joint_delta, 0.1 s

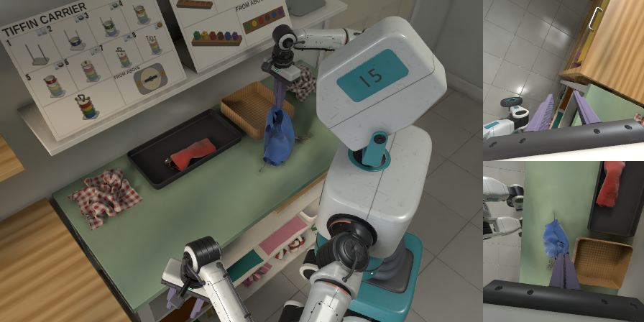R joints 118 63 -100 104 -74 101 -24, 424 -326 987, -1 0 -100, 91 -40 -1, 2. L joints 113 92 -98 126 85 -95 -48, 367 432 926, 22 12 -97, 96 15 24, 51. Torso joints 287. Base. Camera 51 764 1942, 29 -61 -74, -90 -43 0

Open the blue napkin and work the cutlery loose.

R510491510489511517502498 B500500500
